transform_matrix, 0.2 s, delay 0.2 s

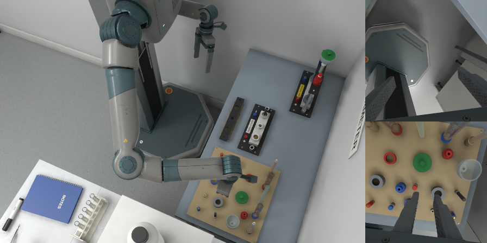R 550 -447 893, -1 1 -100, 0 -100 -1, 30. L 200 116 837, 3 -39 -92, 71 -64 29, 128. Base. Camera 635 -850 2309, -24 38 -89, 91 41 -6
right matrix: 1.000 0.004 -0.005 0.550 0.004 -1.000 0.006 -0.447 -0.005 -0.006 -1.000 0.893; gripper: 0.030
left matrix: 0.707 0.707 0.031 0.200 0.661 -0.644 -0.386 0.116 -0.253 0.293 -0.922 0.837; gripper: 0.128
base: 0.000 0.000 0.000

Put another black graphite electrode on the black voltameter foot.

right matrix: 1.000 0.003 -0.005 0.544 0.003 -1.000 0.001 -0.541 -0.005 -0.001 -1.000 0.868
